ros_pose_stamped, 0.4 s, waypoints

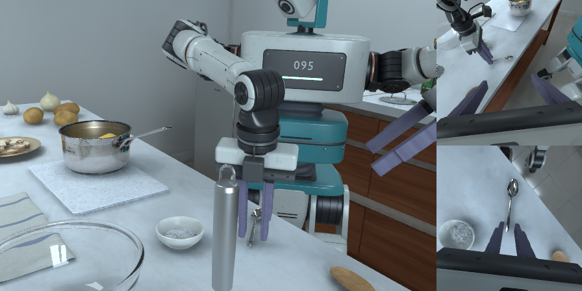R 565 -82 926, -13 2 -99, 9 100 1, 27. L 493 125 1061, -7 -69 -72, -99 11 0, 114. Camera 1238 -60 1294, -94 -13 -30, -15 99 4
right_pose: {position: {x: 0.5645, y: -0.0819, z: 0.9257}, orientation: {x: -0.043, y: -0.997, z: -0.006, w: 0.068}}
right_gripper: {position: 0.0270}
left_pose: {position: {x: 0.4931, y: 0.1251, z: 1.0605}, orientation: {x: 0.618, y: -0.691, z: 0.251, w: 0.279}}
left_gripper: {position: 0.1140}

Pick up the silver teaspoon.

right_pose: {position: {x: 0.5640, y: -0.0861, z: 0.9242}, orientation: {x: -0.045, y: -0.997, z: -0.006, w: 0.069}}
right_gripper: {position: 0.0000}
left_pose: {position: {x: 0.4932, y: 0.1251, z: 1.0604}, orientation: {x: 0.618, y: -0.691, z: 0.250, w: 0.278}}
